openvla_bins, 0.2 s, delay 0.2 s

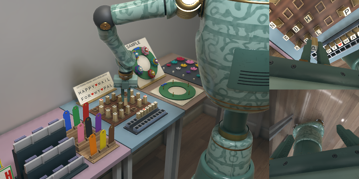R 626 -8 1749, -1 87 49, 99 6 -8, 110. L -43 45 1611, -1 87 49, 100 3 -3, 15. Base. Camera 924, 1 -87 -49

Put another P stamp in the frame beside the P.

128 128 128 128 128 128 255 139 137 117 128 172 153 0 128 128 128
